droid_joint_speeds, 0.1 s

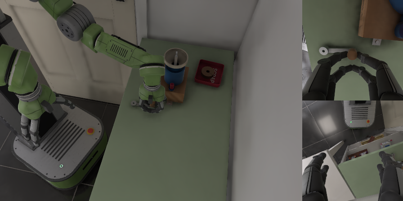R joints -17 -45 85 78 105 165 32, 374 -109 236, 0 0 -100, 0 100 0, 126, tips 18 -74 147, 18 74 147, -18 74 147, -18 -74 147. L joints 0 7 31 52 144 110 -11, 539 197 33, 0 1 -100, 91 41 0, 16, tips 18 15 146, 18 -17 147, -18 -5 142, -18 4 142. Torso joints 761. Base. Camera 824 -256 918, -29 45 -84, 85 53 0

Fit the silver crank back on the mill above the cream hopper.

[0.00, 0.00, 0.00, 0.00, 0.00, 0.00, 0.00, 0.00, 0.000, 0.000, 0.000, 0.000, 0.000, 0.000, 0.000, 0.000, 0.000, 0.000, 0.000, 0.000, 0.00, 0.00, 0.00, 0.00, 0.00, 0.00, 0.00, 0.99, 0.000, 0.000, 0.000, 0.000, 0.000, 0.000, 0.000, 0.000, 0.000, 0.000, 0.000, 0.000, 0.000, 0.000, 0.000, 0.00]
